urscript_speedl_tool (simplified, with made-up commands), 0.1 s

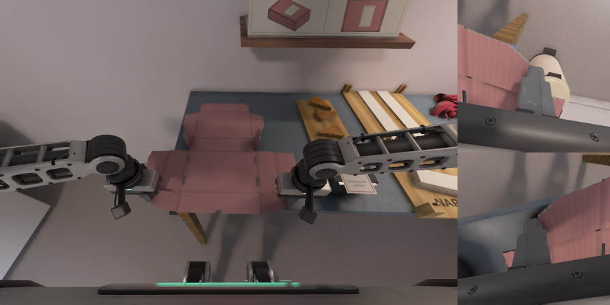R 174 471 182, -1 100 0, -100 -1 2, 0. L -229 471 191, 1 100 -1, -100 1 2, 0. Base. Head 0 53. Camera 490, 0 80 60, 100 0 0

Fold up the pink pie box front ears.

right: speedl(in_tool([0.003, 0.062, -0.089, -0.67, -0.02, 0.00]), a=5)
right: rq_move(255)
left: speedl(in_tool([0.003, -0.060, -0.090, 0.69, -0.01, -0.01]), a=5)
left: rq_move(254)
set_base([0.000, 0.000, 0.00])
set_head([0.00, 0.00])
